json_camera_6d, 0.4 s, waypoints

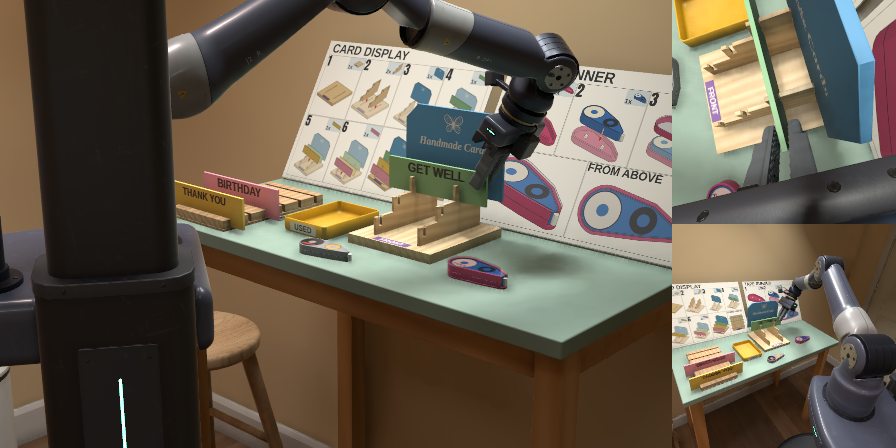R 230 -70 1655, -36 73 57, 69 -21 70, 12. Base. Camera 514, -1 -96 -28
{"arm": {"position": [0.230, -0.070, 1.655], "rotation": [-0.629, -0.648, 0.429, 0.687, -0.206, 0.697], "gripper": 0.012}, "base": [0.000, 0.000, 0.000]}

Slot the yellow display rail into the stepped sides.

{"arm": {"position": [0.229, -0.070, 1.655], "rotation": [-0.631, -0.644, 0.432, 0.687, -0.205, 0.697], "gripper": 0.022}, "base": [0.000, 0.000, 0.000]}
